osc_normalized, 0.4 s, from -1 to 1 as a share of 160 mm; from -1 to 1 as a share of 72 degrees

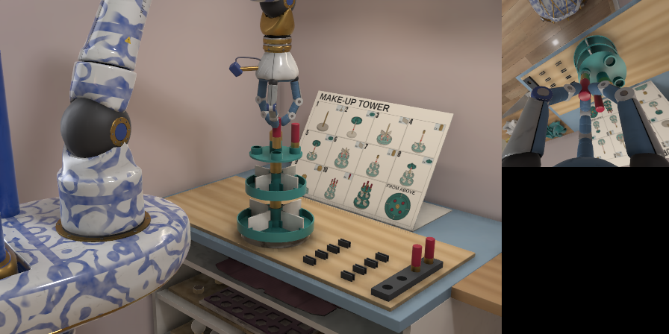R 500 66 294, 0 0 -100, 79 62 0, 12, tips 0 -15 144, 11 7 144, -12 7 144. Camera -367 -973 626, 58 76 -31, 79 -61 0

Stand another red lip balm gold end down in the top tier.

[0.001, 0.003, -0.058, -0.002, 0.010, 0.000, 0.84, 0.000, 0.000, 0.000, 0.000, 0.000, 0.000, 0.000, 0.000, 0.000]
